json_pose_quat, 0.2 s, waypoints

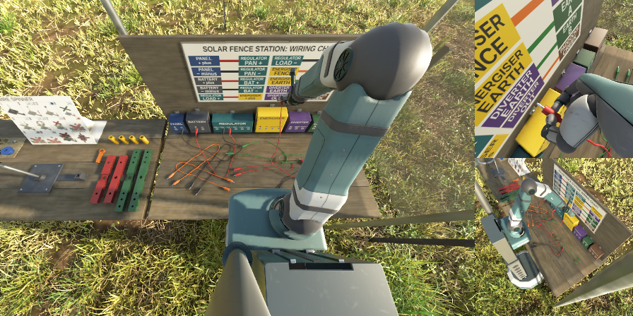R 605 -43 314, 51 54 -68, 23 -84 -49, 1, tips 19 35 106, 19 57 109, 6 46 62. Base. Head 0 64. Camera 2 173 899, 44 0 -90, 0 -100 0
{"arm": {"position": [0.605, -0.043, 0.314], "rotation": [0.281, -0.915, -0.038, -0.288], "gripper": 0.001, "thumb": [0.019, 0.035, 0.106], "index": [0.019, 0.057, 0.109], "middle": [0.006, 0.046, 0.062]}, "base": [0.000, 0.000, 0.000], "head": [0.001, 1.116]}

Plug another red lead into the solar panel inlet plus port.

{"arm": {"position": [0.626, 0.025, 0.321], "rotation": [0.317, -0.902, -0.028, -0.293], "gripper": 0.000, "thumb": [0.021, 0.058, 0.091], "index": [0.024, 0.035, 0.091]}}
